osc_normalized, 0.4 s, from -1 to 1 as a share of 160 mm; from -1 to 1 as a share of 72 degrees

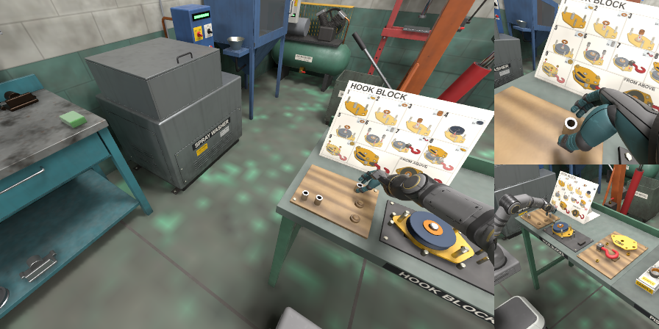R 599 121 34, 3 51 -86, 100 -5 0, 41, tips 13 12 105, 20 66 106, 5 66 105. Base. Camera 9 202 571, 61 38 -70, 53 -85 0

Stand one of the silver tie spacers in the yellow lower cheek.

[0.004, 0.000, -0.025, 0.000, 0.000, 0.000, 0.29, 0.001, 0.014, 0.000, 0.000, -0.011, 0.000, 0.000, -0.005, 0.000, 0.000, 0.000, 0.000]
